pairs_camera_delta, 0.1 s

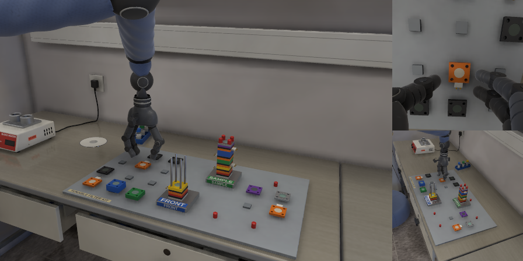R -190 79 1168, -3 94 35, -92 -16 36, 55, tips 0 -39 177, 15 38 178, -15 38 178. Base. Camera 552, 2 -94 -34

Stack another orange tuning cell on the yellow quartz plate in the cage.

position x=-3 y=+12 z=+3 rotation rx=+0.1 ry=+0.1 rz=+0.1 grip=-2 thumb thumb_x=+0 thumb_y=+1 thumb_z=+0 index index_x=+0 index_y=-2 index_z=+0 middle middle_x=+0 middle_y=-1 middle_z=+0 | base forward=+0 left=+0 turn_left=+0.0
